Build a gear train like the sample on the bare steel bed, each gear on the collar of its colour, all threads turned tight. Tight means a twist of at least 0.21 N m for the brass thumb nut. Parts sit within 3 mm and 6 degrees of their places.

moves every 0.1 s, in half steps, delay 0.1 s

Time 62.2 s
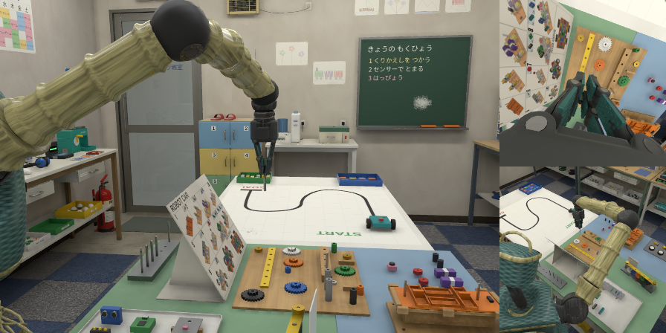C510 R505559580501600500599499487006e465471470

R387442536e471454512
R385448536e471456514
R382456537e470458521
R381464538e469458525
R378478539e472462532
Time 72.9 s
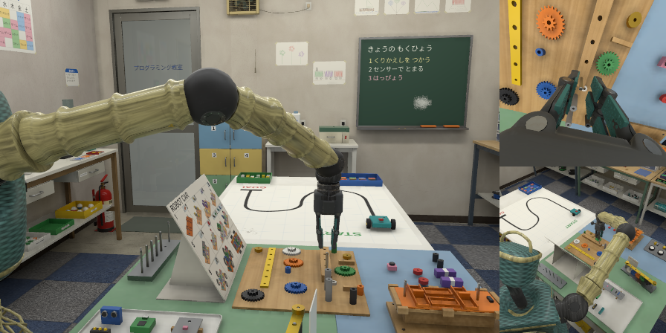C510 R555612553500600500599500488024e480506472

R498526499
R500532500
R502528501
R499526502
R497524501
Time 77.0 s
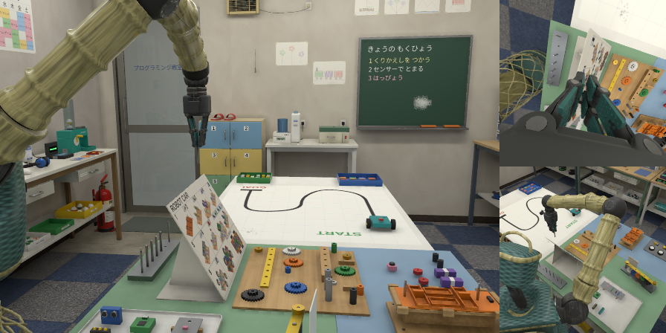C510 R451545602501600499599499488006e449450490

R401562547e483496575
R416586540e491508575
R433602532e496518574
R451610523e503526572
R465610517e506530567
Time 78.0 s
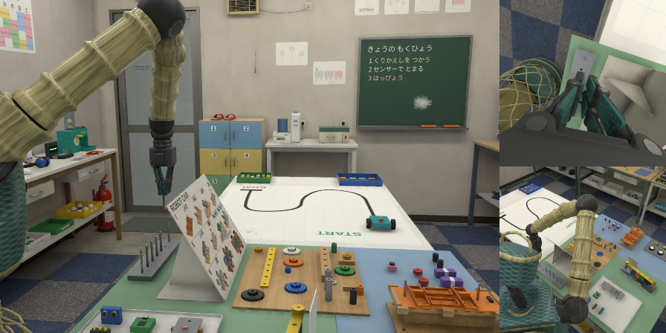C510 R424592615500600499599500488006e448462525

R500564500
R500556500
R500548500
R500538500e505522518
R500530500
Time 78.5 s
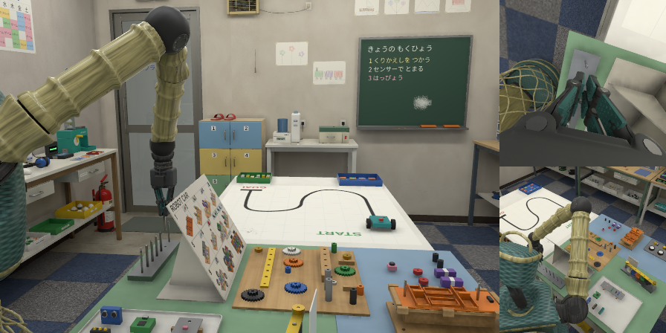C510 R424607615500600499599500488006e449467532

R498522499
R497514501
R497506501
R500502500
hold
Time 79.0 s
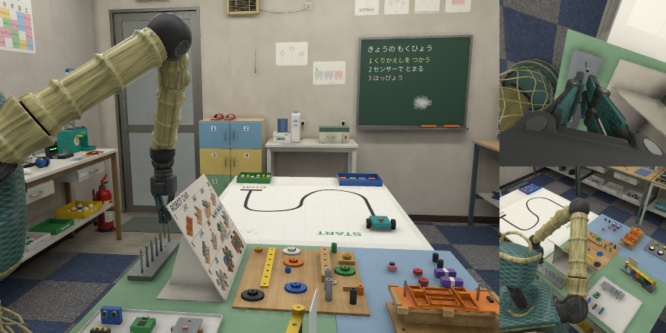C510 R424613615500600500599500488006e449470534

hold
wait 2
R500504500
R499510497
R499512497
R498510499
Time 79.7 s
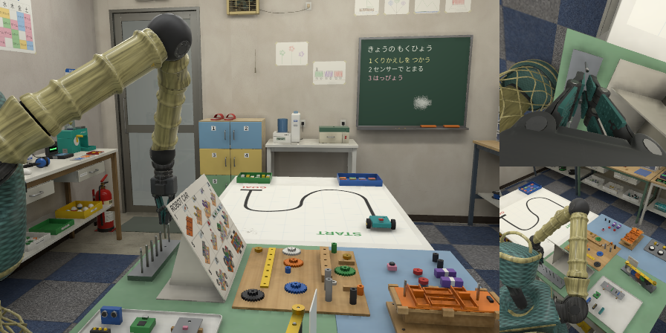C510 R424614615500600500599500488006e449471535

R498510499
R499510497
R499510497
R499510497
R499512497
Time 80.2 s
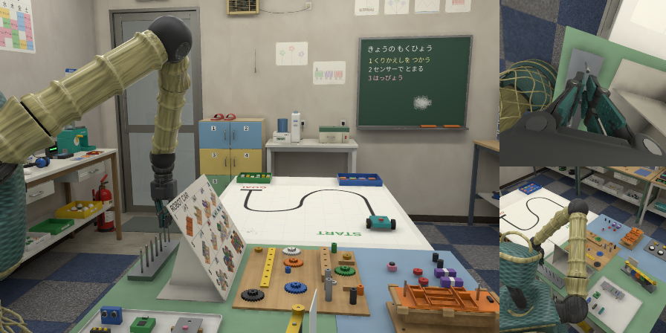C510 R424617614500600500599500488006e449472536

R499512497
R499510497e506508502
R500510500
R500510500
R500512500
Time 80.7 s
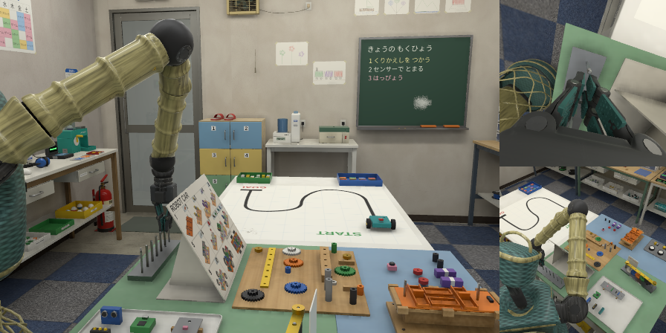C510 R424620614500600500599500488006e450474538

R500510500
R500512500
R500512500
R500510500
hold
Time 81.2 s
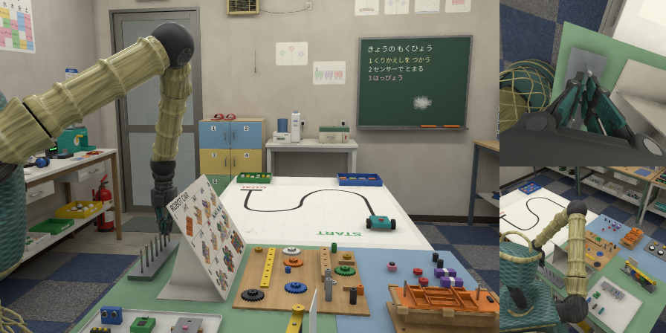C510 R424624614500600500599500488006e450475539

hold
R500500500
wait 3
R500500500500500500513
hold
hold
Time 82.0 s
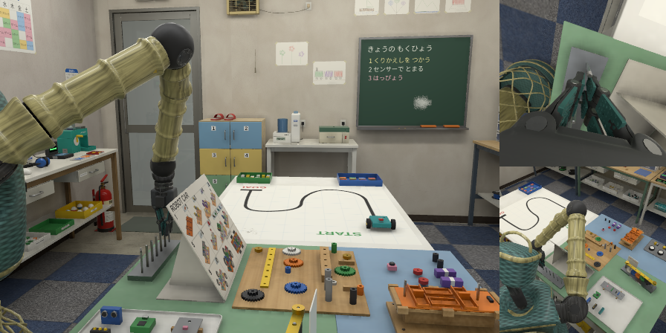C510 R424624614500600500599500488011e450475539

hold
hold
hold
R500472500
R500440500
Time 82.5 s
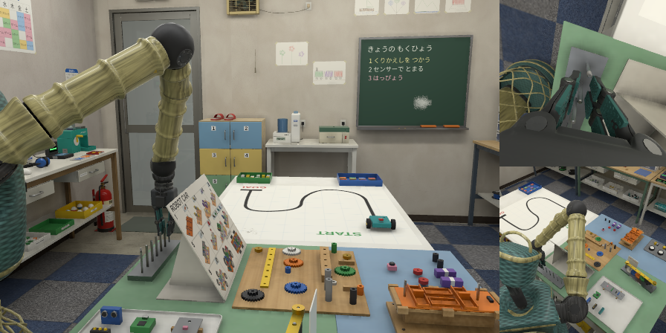C510 R424623614500600500599500488020e450474538

R497406501e497452450
R498384499e496446437
R502374501500498500500e492444432
R502372501e492448432
R507376497e492452432
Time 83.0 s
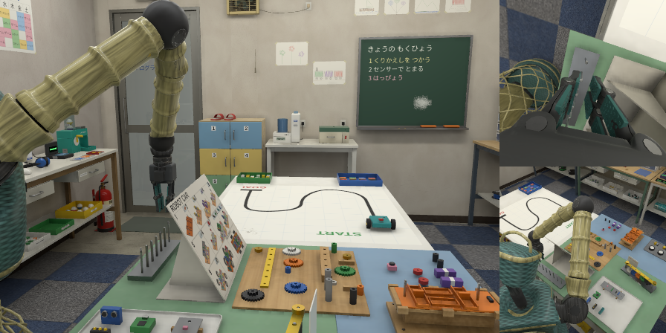C510 R424595614500600500599500489020e448460522

R516382491e495458432
R537396477e504470421
R560412463500500500510e513482412
R582432449e521496406
R598448440e525506404
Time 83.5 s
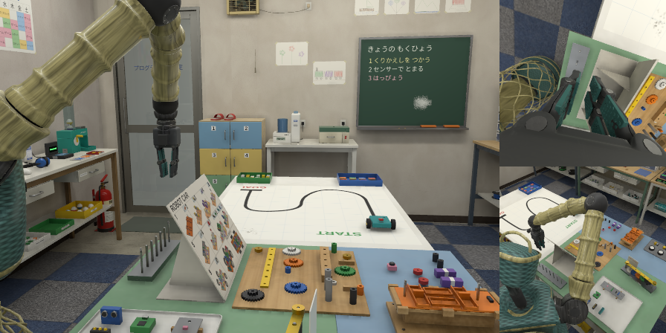C510 R431569609500600501599500489021e448452505

R605466435e528514408
R607480432e528520415
R610492432e527526420
R613500431e525530426
R611508430e524534432
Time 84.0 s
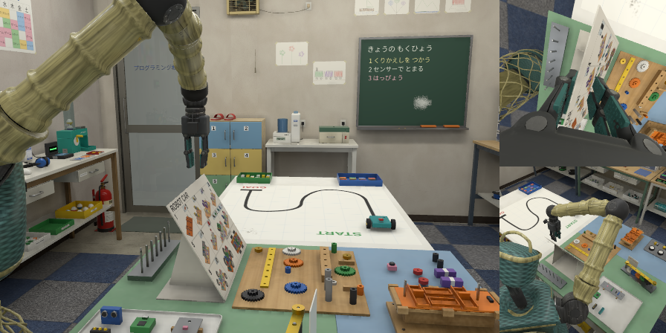C510 R459560591500600501599500489030e456457480

R611514430e523536436
R610522429e522538442
R607526432498500499500e522540449
R607532432e521542454
R607534432e520542458
